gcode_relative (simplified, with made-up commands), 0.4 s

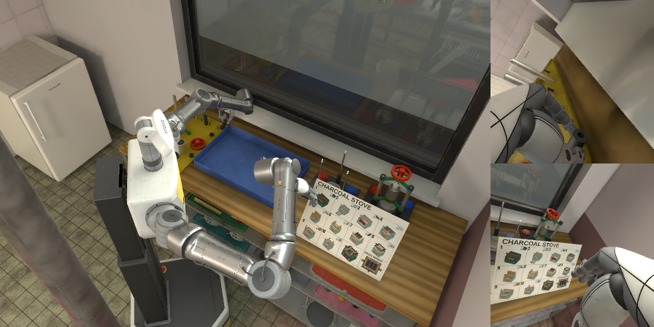R 533 -176 1255, 0 0 -100, 100 0 0, 104, tips 9 -10 133, 25 112 135, 6 113 135, -11 113 131. L 406 786 818, -19 -22 -96, 73 -68 0, 5, tips 16 -35 134, 19 -67 135, 7 -47 74, -11 -44 66. Base. Camera 212 -1000 2407, 12 66 -74, 98 -18 -1

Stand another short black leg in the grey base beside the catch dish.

T2 G91 G1 X0.3 Y0.6 Z9.9 A0.0 B0.0 C0.0 S0.0
T2 M100 (thumb) 1.1 -0.5 0.0
T2 M100 (middle) 0.0 -0.1 -4.7
T2 M100 (ring) 0.0 -1.1 -3.8
